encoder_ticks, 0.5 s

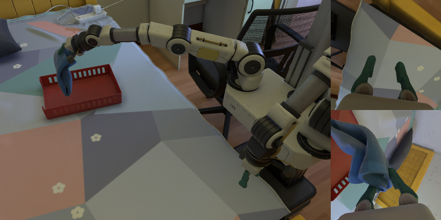R joints 30 69 -17 31 1 26 79, 647 -626 262, 57 -60 -56, 68 -2 73, 8. L joints 12 -1 15 140 0 41 -74, 323 162 186, 0 0 -100, 98 21 0, 45. Torso joints 383. Camera 780 434 874, -37 -63 -68, -87 49 3
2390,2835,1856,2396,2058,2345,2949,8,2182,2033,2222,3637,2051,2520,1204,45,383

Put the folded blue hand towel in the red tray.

2385,2857,1848,2409,2058,2312,2964,4,2182,2033,2222,3637,2051,2520,1204,45,383
